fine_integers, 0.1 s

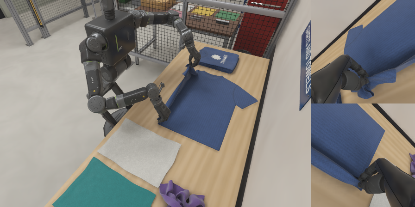R 463 -210 856, -26 0 -97, 97 0 -26, 0, tips 14 40 125, 22 51 126, 5 52 126, -12 47 122, -28 49 110. L 464 270 953, -18 0 -98, -98 -1 18, 0, tips 15 -41 125, 22 -52 126, 9 -52 126, -12 -47 122, -27 -49 109. Base. Camera 799 -884 1761, -34 61 -72, 88 48 0
46306,-20974,85600,-20800,-20786,2719,0,1419,3983,12514,2152,5099,12584,511,5193,12557,-1245,4667,12199,-2758,4936,10958,46429,27033,95253,21377,-21182,-1881,0,1534,-4082,12474,2210,-5237,12630,858,-5230,12605,-1242,-4744,12198,-2725,-4880,10940,0,0,0

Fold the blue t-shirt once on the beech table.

46445,-21034,85595,-20776,-20750,2856,0,2187,8511,9760,1843,2628,11269,490,3891,11857,-1245,4749,12198,-2749,4933,10958,46821,27023,95385,21260,-21264,-1927,0,2139,-8498,9705,1802,-2458,11201,489,-3904,11857,-1240,-4757,12191,-2711,-4964,10938,-5,17,1
